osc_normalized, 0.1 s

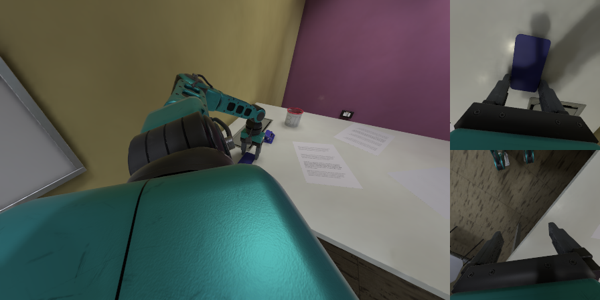R 475 22 205, 0 0 -100, 0 100 0, 94. L 320 619 15, 0 0 -100, -70 71 0, 59. Camera 61 84 489, 19 77 -61, 97 -24 0

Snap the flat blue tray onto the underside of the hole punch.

[0.000, 0.000, 0.000, 0.000, 0.000, 0.000, -1.00, 0.000, 0.000, 0.000, 0.000, 0.000, 0.000, 0.05]
